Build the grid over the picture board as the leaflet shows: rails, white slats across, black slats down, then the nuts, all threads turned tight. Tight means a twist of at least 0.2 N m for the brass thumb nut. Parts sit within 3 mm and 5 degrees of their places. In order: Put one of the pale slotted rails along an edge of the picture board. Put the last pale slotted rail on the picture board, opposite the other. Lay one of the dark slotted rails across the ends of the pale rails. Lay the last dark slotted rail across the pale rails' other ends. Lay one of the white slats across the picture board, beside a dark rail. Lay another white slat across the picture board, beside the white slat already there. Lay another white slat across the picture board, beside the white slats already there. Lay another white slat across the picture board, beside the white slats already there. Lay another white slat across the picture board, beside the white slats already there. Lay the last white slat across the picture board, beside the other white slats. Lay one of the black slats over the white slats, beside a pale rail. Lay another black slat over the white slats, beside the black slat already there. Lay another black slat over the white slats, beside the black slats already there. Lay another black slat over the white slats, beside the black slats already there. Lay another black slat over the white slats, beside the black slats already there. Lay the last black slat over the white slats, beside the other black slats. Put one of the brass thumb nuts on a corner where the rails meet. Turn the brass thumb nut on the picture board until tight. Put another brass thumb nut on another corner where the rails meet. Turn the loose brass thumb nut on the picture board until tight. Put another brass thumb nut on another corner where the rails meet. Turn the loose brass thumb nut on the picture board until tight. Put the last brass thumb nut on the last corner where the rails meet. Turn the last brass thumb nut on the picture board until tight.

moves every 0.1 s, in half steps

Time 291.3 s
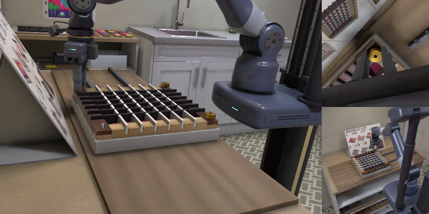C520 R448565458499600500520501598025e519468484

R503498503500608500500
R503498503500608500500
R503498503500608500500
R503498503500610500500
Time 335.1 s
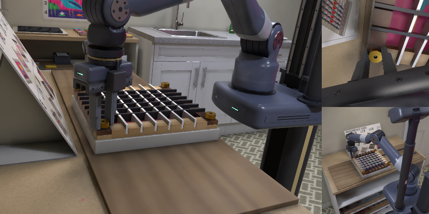C520 R473565398499600500565501576025e531478454

R506498500498610499500
R504498501498608501500
R504498501498608501500
R504498501498608501500
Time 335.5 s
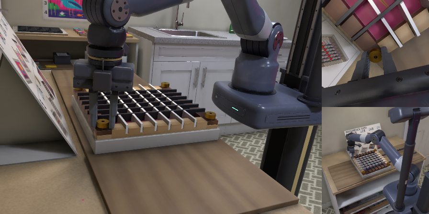C520 R473565398499600500600501492025e531478454

R504498501498610501500
R504498501500584500500
R502496501500540500500
hold
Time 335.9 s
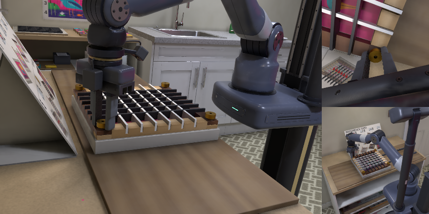C520 R473565398500600500584500446025e531478454

hold
R502496501500500500510
R502496501500500500508
hold
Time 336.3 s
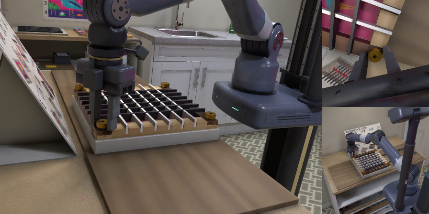C520 R473565397500600500584500446033e531478454

R501500502
R501500502498492501500
R501498502498454501500
R501496504500416500500
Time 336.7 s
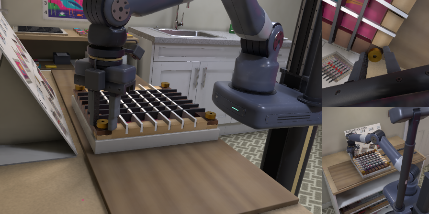C520 R473565397499600499594500467033e531477454

R501498504500398500500
R503498503500392500500
R503498503500392500500
R501498502500394500500
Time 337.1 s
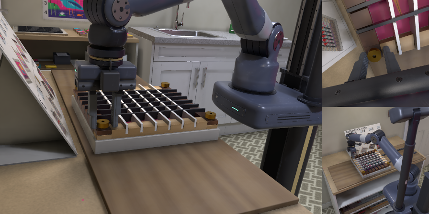C520 R473565397499600499589501546033e531477454

R501498502500394500500
R501498504500392500500
R501496504500394500500
R501496502500394500500
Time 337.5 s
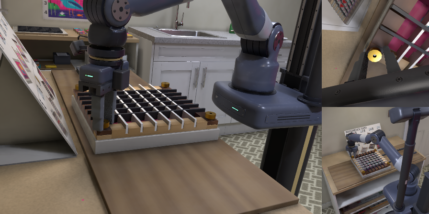C520 R473565398499600499528501596033e531477454

R501498502500394500500
R503498503500394500500
R503498503500394500500
R501498502500394500500
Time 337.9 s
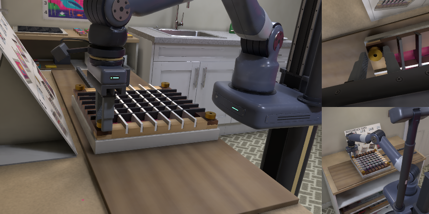C520 R473565397499600499449501586033e531477454

R501498502502394499500
R501498504502396499500
R501498504500394500500
R501498502500394500500
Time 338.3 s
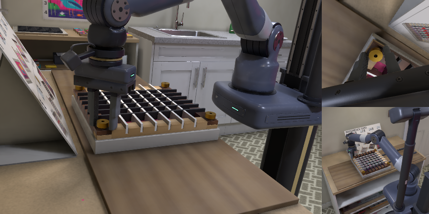C520 R473565398499600499403500522033e531478454

R501496502500394500500
R503498503500394500500
R503498503500394500500
R501498502500402500500
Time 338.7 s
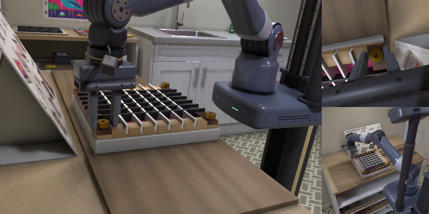C520 R473565397499600500416499445033e531477454

R501498502500440500500
hold
hold
R501496504500500500500
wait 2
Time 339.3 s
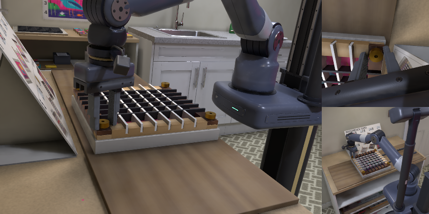C520 R473565398500600500428499431033e531478454

hold
hold
R501498502500500500467
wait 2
R503498503
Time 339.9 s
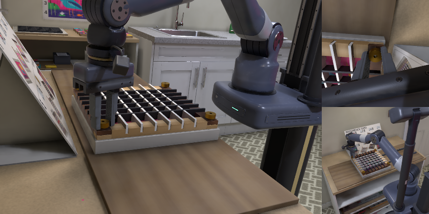C520 R473565397499600500428499431024e531478454

R503498503498524501500
R503498503498570501500
R503498503500600500500
R504498505500610500500
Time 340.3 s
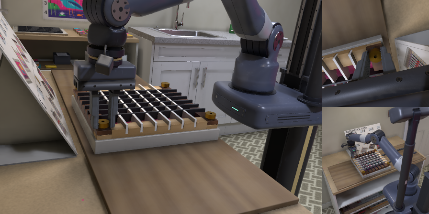C520 R473565397499600499405499469023e531478454

R504498505500610500500
R504498505500612500500
R504498505500610500500
R504498505500610500500
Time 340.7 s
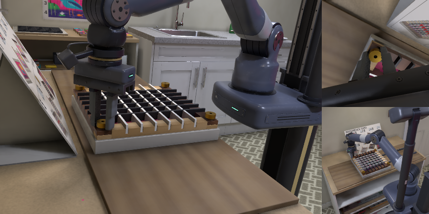C520 R473565397499600499413499550023e531478454

R506498505500610500500
R506498505500612500500
R506498505499614498500
R506498505499612498500
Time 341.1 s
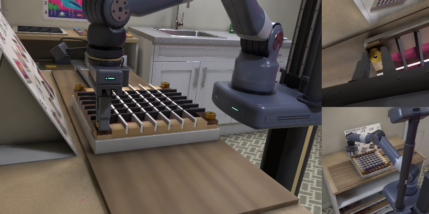C520 R473565397499600499478500598023e531478454

R505498503500612500500
R505498503500612500500
R503498503498614501500
R501498504498612501500
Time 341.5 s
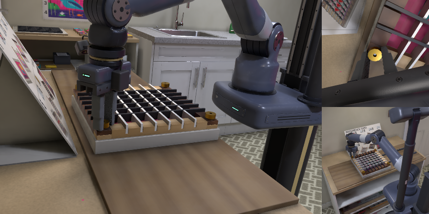C520 R473565397499600499558501582026e531477454

R501498504500612500500
R502498506500612500500
R502498506500614500500
R504498505500612500500
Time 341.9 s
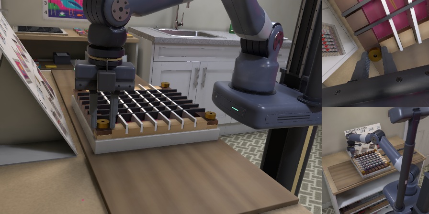C520 R473565397499600499599501512025e531477454

R503498503500586500500
R502498501500540500500
hold
hold
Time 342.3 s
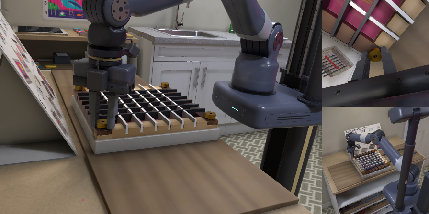C520 R473565397499600500596501474025e531478454

R503498503500502500513
hold
hold
hold
R502496501
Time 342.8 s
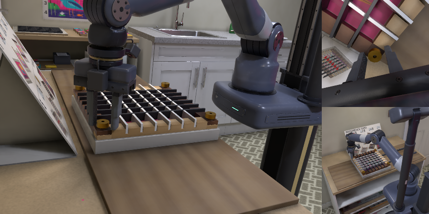C520 R473565397499600500596501473038e531478454

R508476498
R517452493500500500523
R538438480
R561438467
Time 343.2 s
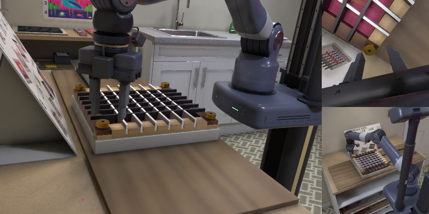C520 R477557395499600500596501473051e534474454

R574440459
R577444458
R574448459
R568450461499500498500
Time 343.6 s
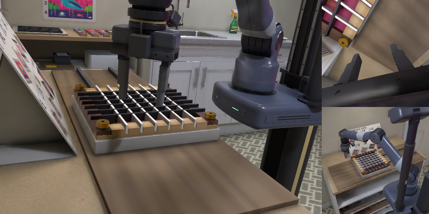C520 R494545385499600500596501473061e544468452

R559456468
R547466476
R533476484
R522484489
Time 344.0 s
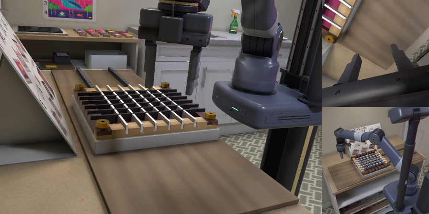C520 R504537379500600500596500473061e549466450

R511490495
hold
hold
R501498504
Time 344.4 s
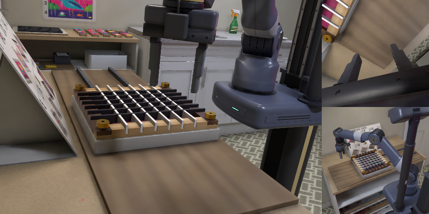C520 R506536378500600500596500473061e550466450

hold
hold
hold
hold
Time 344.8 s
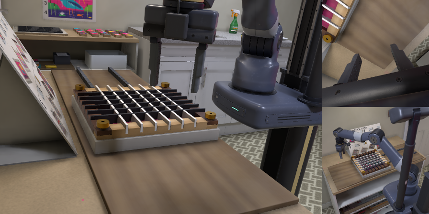C520 R506536378500600500596500473061e550466450

hold
hold
hold
hold
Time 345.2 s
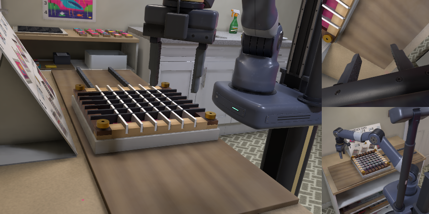C520 R506536378500600500596500473061e550466450

done
